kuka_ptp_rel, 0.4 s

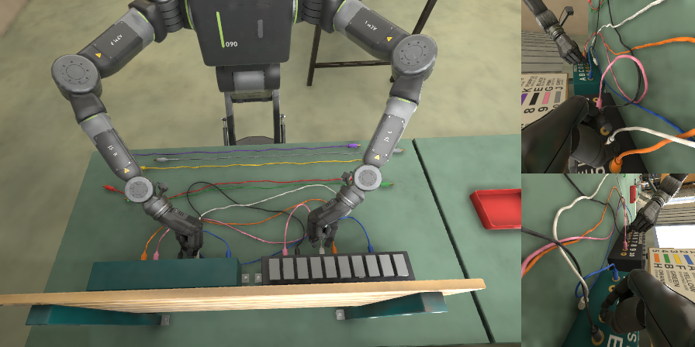R joints 91 37 -125 73 11 11 23, 643 -174 64, 72 2 -69, -1 100 1, 0, tips 14 41 123, 17 54 126, 6 44 69, -10 41 61, -21 40 55. L joints 91 38 -126 73 13 15 20, 635 188 61, 72 -4 -70, 4 100 -2, 9, tips 15 -30 124, 15 -64 125, 7 -43 74, -9 -41 66, -21 -39 59. Torso joints 326. Base. Camera 832 32 809, -50 -1 -87, 4 100 -3

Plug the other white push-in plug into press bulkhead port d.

R: PTP_REL {A1 2.16, A2 5.56, A3 -0.19, A4 10.88, A5 -0.99, A6 -5.43, A7 -1.04}
R: GRIP(7.1)
R: SET_thumb({thumb_x -0.1, thumb_y -7.0, thumb_z 1.0})
R: SET_index({index_x -0.3, index_y 7.6, index_z -0.2})
R: SET_middle({middle_x 0.0, middle_y 0.0, middle_z 2.0})
R: SET_ring({ring_x 0.0, ring_y -1.0, ring_z 3.2})
R: SET_little({little_x -0.2, little_y -1.3, little_z 3.1})
L: GRIP(9.1)
